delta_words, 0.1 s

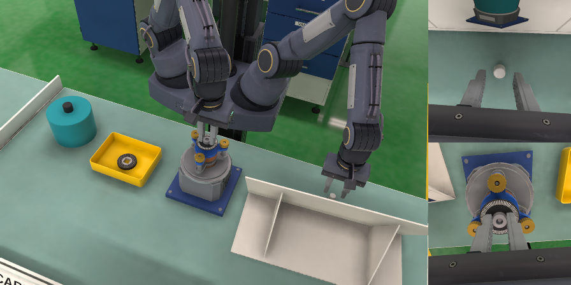R 15 719 662, 0 100 0, -94 0 35, 18. L 376 877 622, 0 100 0, -94 0 35, 37. Base. Camera 916, 3 74 67, 100 -4 0

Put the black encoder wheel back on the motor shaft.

R down 12 away 1 tipaway 0 close 18 L down 20 B500500500
